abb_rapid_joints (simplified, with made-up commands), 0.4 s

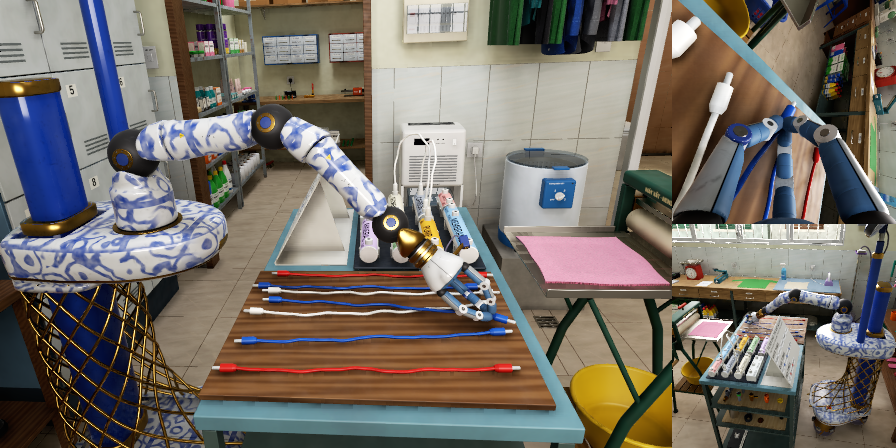R joints 0 74 -22 61 -11 -5 95, 831 -188 847, 75 -30 -59, -2 -90 43, 0, tips 0 -9 148, 5 3 146, -8 6 149. Torso joints 562. Base. Camera 638 -980 1345, -11 92 -37, 99 10 -4
MoveAbsJ [0.0,74.5,-22.2,60.5,-11.2,-4.8,94.9], v10, fine, tool0;
g_MoveTo 0.3;
Set_thumb [0.0,-8.9,147.7];
Set_index [5.3,2.9,146.3];
Set_middle [-7.8,5.5,148.7];
Set_torso [562.4];
Set_base [0.0,0.0,0.0];

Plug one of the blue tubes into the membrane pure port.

MoveAbsJ [-11.1,65.2,-29.5,67.3,-23.5,15.9,89.7], v200, fine, tool0;
g_MoveTo 0.0;
Set_thumb [0.0,0.1,143.2];
Set_index [-1.6,-1.0,142.0];
Set_middle [3.6,-2.1,141.9];
